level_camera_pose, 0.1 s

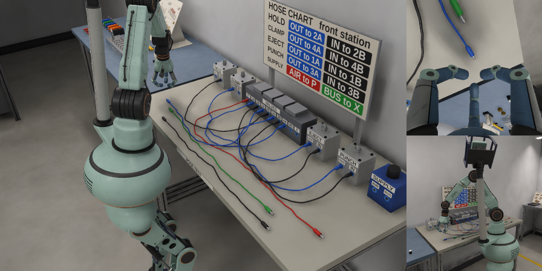R -241 919 1808, -5 99 12, -84 -11 53, 24, tips 0 -20 133, 17 10 133, -17 10 133. Base. Camera 1004, -4 56 83, 100 7 0
R440730702495599512416489553024t500500500i500500500m500500500 B500500500

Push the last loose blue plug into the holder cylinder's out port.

R441733700495599512416489553024i501501499
